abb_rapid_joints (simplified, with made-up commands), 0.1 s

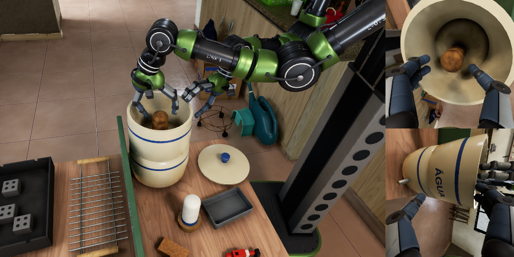R joints -30 0 99 2 -79 -5, 545 57 251, 71 49 -50, 42 28 87, 95, tips 0 -57 146, 12 56 147, -12 56 147. L joints -9 32 69 -4 -78 -170, 657 134 284, -28 -1 -96, 96 2 -28, 73, tips 0 45 146, 12 -45 147, -12 -45 147. Torso joints 845. Base. Camera 640 788 806, -11 -74 -67, -99 5 10
T_ROB_R: MoveAbsJ [-29.6,-0.1,98.6,1.7,-78.5,-4.7], v10, fine, tool0;
T_ROB_R: g_MoveTo 95.4;
T_ROB_R: Set_thumb [0.0,-56.8,145.7];
T_ROB_R: Set_index [11.5,55.8,146.8];
T_ROB_R: Set_middle [-11.5,55.6,146.8];
T_ROB_L: MoveAbsJ [-8.6,32.3,68.9,-3.7,-77.8,-170.2], v10, fine, tool0;
T_ROB_L: g_MoveTo 72.8;
T_ROB_L: Set_thumb [0.0,44.9,145.8];
T_ROB_L: Set_index [11.5,-45.0,146.8];
T_ROB_L: Set_middle [-11.5,-45.0,146.8];
Set_torso [845.0];
Set_base [0.0,0.0,0.0];

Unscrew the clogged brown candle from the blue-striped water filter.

T_ROB_R: MoveAbsJ [-29.3,-0.1,96.2,2.0,-76.2,-5.6], v100, fine, tool0;
T_ROB_R: Set_thumb [0.0,-56.6,145.2];
T_ROB_R: Set_index [11.5,56.1,146.7];
T_ROB_R: Set_middle [-11.5,55.9,146.8];
T_ROB_L: MoveAbsJ [-8.5,32.2,61.8,-3.4,-70.5,-170.7], v300, fine, tool0;
T_ROB_L: g_MoveTo 65.2;
T_ROB_L: Set_thumb [0.0,41.6,145.8];
T_ROB_L: Set_index [11.5,-41.8,146.8];
T_ROB_L: Set_middle [-11.5,-41.8,146.8];
Set_base [0.0,0.1,0.0];
